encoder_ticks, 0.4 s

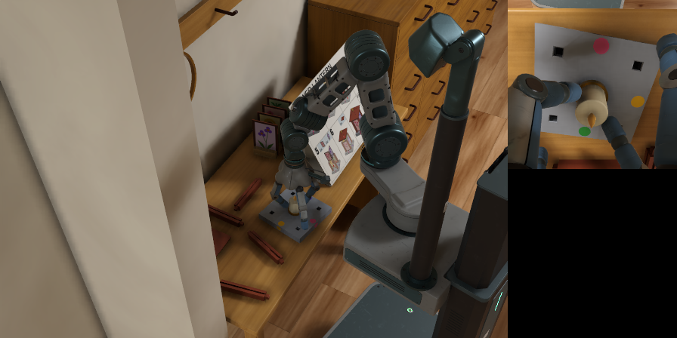R joints 23 -70 6 143 0 31 -9, 377 112 865, 0 0 -100, 57 82 0, 40, tips 0 -30 157, 98 0 156, 0 29 157, -98 0 156. Torso joints 586. Base. Camera -423 1075 2224, 51 -51 -70, -74 -67 -6
2310,1252,2116,3678,2046,2397,1951,40,0,-30,157,98,0,156,0,29,157,-98,0,156,586,0,0,2048

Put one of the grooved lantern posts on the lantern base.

2312,1251,2093,3674,2046,2422,1951,43,0,-30,157,122,0,140,0,31,157,-122,0,140,586,0,0,2048
